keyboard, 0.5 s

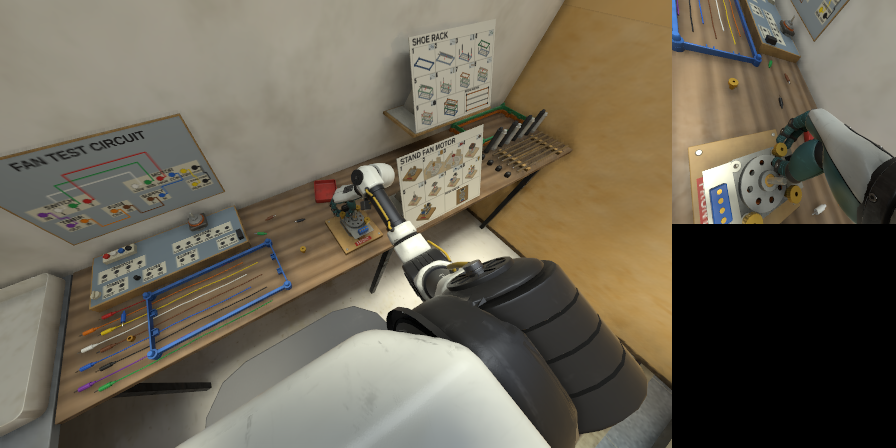R 27 662 513, 2 100 -1, -96 2 27, 21, tips 15 30 124, 23 66 125, 6 66 125, -9 42 56, -22 42 51. Base. Head -29 55. Camera 1553, 0 82 57, 100 0 0

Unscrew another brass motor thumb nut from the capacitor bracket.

> a1 r1 s1 e33 z2 thumb 0 -2 0 ring -1 -1 3 little 1 -2 3
